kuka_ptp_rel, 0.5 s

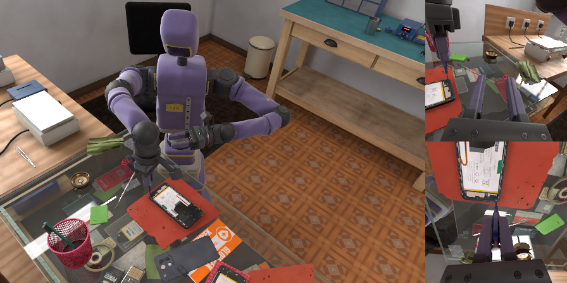R joints 123 10 -114 46 121 -95 151, 478 -90 87, 0 -1 -100, 86 -50 0, 9. L joints 81 58 -82 131 141 -3 118, 338 -23 103, 26 -97 0, -97 -26 0, 28. Torso joints 283. Camera 1036 -11 788, -71 11 -69, 7 99 9

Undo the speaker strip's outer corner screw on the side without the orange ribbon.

R: PTP_REL {A1 0.14, A2 0.34, A3 -1.06, A4 1.48, A5 0.48, A6 1.30, A7 13.35}
R: GRIP(0.4)
